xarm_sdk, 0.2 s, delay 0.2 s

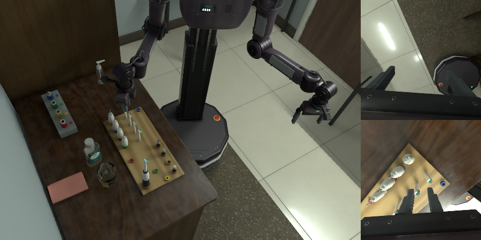R 318 -365 130, -1 0 -100, -97 24 0, 28. L 375 458 106, 0 0 -100, 0 -100 0, 110. Base. Camera 1217 -239 1256, -59 8 -80, 4 100 7
right.set_servo_cartesian([318.4, -364.8, 129.6, 179.7, -0.3, -103.6])
right.set_gripper_position(214)
left.set_servo_cartesian([375.2, 457.5, 105.8, 180.0, 0.1, 0.0])
left.set_gripper_position(850)
base.move(0.0, 0.0, 0.0)

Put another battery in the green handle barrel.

right.set_servo_cartesian([401.3, -277.9, 131.4, 179.9, 0.0, -89.2])
left.set_servo_cartesian([375.3, 457.5, 105.8, 180.0, 0.1, 0.0])
